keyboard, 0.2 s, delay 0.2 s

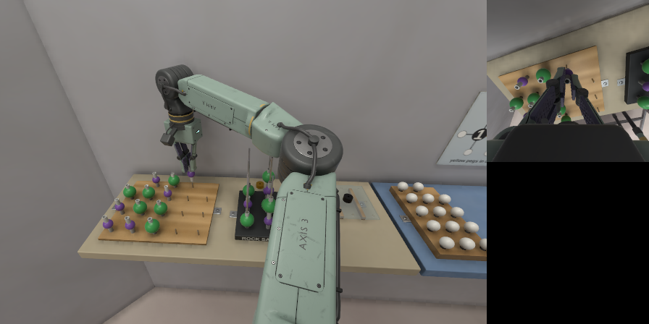R -161 400 546, 0 100 0, 94 0 -35, 9. Camera 501, 0 58 81, 100 0 0

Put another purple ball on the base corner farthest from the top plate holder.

> d27 r31 s26 x1
